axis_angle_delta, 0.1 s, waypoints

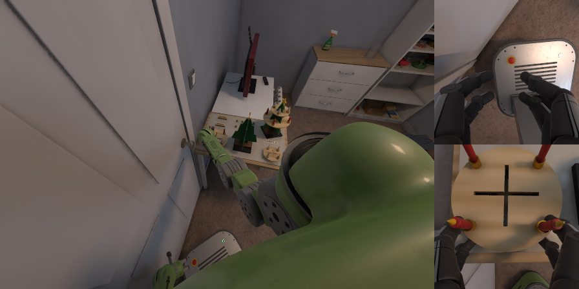R 648 -335 813, 33 -33 -89, -70 -71 0, 122, tips 19 -72 147, 18 65 146, -18 59 147, -18 -59 147. L 155 173 550, 5 -8 -100, -11 -99 8, 39, tips 18 28 147, 18 -28 147, -18 -28 147, -18 28 147. Base. Head -31 53. Camera 96 -39 1642, 51 -31 -80, -52 -86 0

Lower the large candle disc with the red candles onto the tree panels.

right position: 0.1 0.0 0.5; rotation: -0.26 -0.22 -0.94 0.6; gripper: 10.7; thumb: -0.1 0.9 0.3; index: 0.0 -1.6 0.3; middle: 0.0 -0.8 0.1; ring: 0.0 1.1 0.1
left position: 0.0 0.0 0.0; rotation: 0.33 0.94 -0.07 0.4; gripper: 4.0; index: 0.0 0.0 0.0; middle: 0.0 0.0 0.0; ring: 0.0 0.0 0.0
base: 0.0 0.0 0.0
head: 0.1 0.0
